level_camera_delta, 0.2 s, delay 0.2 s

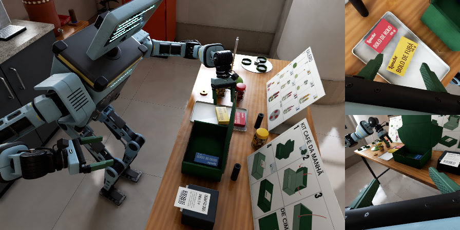R -230 649 513, 84 27 47, 49 -3 -87, 110. L 260 761 913, 9 91 -40, -97 -1 -25, 81. Base. Camera 856, 0 68 73, 100 -1 0

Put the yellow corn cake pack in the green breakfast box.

R500500500 L501533491500519500500 B500500500
